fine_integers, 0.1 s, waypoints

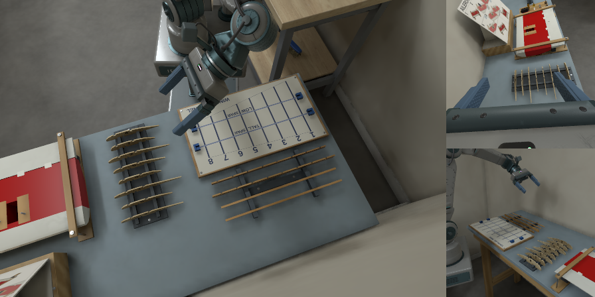R 550 37 355, 40 -72 -57, -91 -37 -19, 110. Base. Camera 838 153 853, -37 -2 -93, -2 100 -1
55037,3674,35496,19938,-14953,11989,11000,0,0,0

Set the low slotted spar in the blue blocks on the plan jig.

56302,13091,32500,19990,-14989,11380,11000,-13,0,-8
